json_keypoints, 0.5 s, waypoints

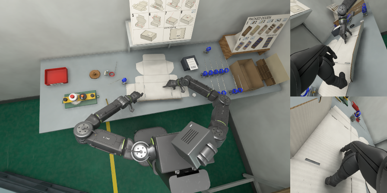R 513 -142 10, 0 -3 -100, 32 95 -3, 59, tips 15 -8 102, 13 91 103, 5 37 62, -8 34 56, -18 32 50. L 422 151 104, 2 -25 -97, -59 78 -21, 28, tips 13 -11 90, 13 -68 91, 5 -36 62, -9 -34 55, -18 -33 50. Base. Camera 142 246 1133, 27 -14 -95, -16 -98 9
{"right": {"points": [513.7, -139.1, 130.3, 500.5, -179.5, 11.3, 525.8, -104.7, 9.3], "thumb": [14.6, -7.8, 102.3], "index": [12.7, 91.1, 102.9], "middle": [5.1, 36.5, 62.2], "ring": [-8.3, 34.0, 55.5], "little": [-17.7, 32.5, 50.0]}, "left": {"points": [420.5, 181.3, 220.5, 408.2, 169.6, 99.3, 436.6, 132.2, 109.5], "thumb": [12.7, -11.4, 90.3], "index": [13.2, -67.7, 91.2], "middle": [4.9, -36.4, 62.2], "ring": [-8.7, -33.8, 55.3], "little": [-18.2, -32.6, 50.5]}, "base": [0.0, 0.0, 0.000]}

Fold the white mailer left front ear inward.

{"right": {"points": [513.9, -138.4, 119.8, 500.4, -179.1, 1.4, 524.2, -106.9, -1.7], "thumb": [9.6, -5.7, 102.3], "index": [15.7, 92.2, 102.0], "middle": [5.6, 36.2, 62.4], "ring": [-8.4, 34.2, 55.5], "little": [-17.1, 32.4, 50.3]}, "left": {"points": [431.6, 184.8, 159.9, 419.2, 172.6, 38.9, 445.6, 135.8, 48.8], "thumb": [12.7, -13.4, 90.3], "index": [13.2, -66.6, 91.2], "middle": [4.9, -36.2, 62.4], "ring": [-8.8, -33.8, 55.3], "little": [-17.3, -32.6, 50.2]}, "base": [0.1, -0.1, 0.000]}
